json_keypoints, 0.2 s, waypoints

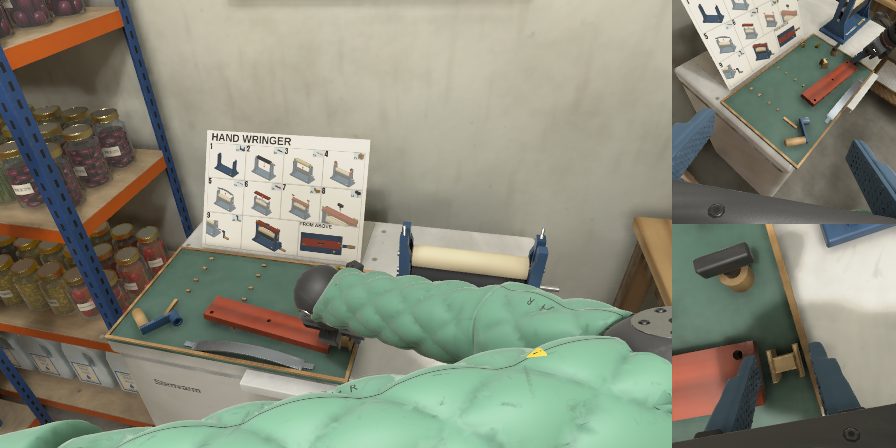R 536 -608 42, 38 -18 -91, -42 -91 0, 41. L 693 -11 383, 18 -79 -59, -98 -19 -4, 110. Base. Camera -76 -567 735, 82 -5 -58, -10 -99 -6
{"right": {"points": [489.8, -586.5, 150.7, 548.7, -579.9, 41.9, 522.6, -635.6, 41.8]}, "left": {"points": [671.5, 83.6, 453.7, 629.1, -23.1, 379.8, 756.6, 1.8, 385.3]}, "base": [0.0, 0.0, 0.000]}

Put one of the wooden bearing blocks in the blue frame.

{"right": {"points": [489.1, -586.5, 150.7, 539.7, -597.7, 41.9, 530.2, -617.8, 41.8]}, "left": {"points": [671.5, 83.4, 453.6, 629.2, -23.3, 379.8, 756.7, 1.6, 385.2]}}
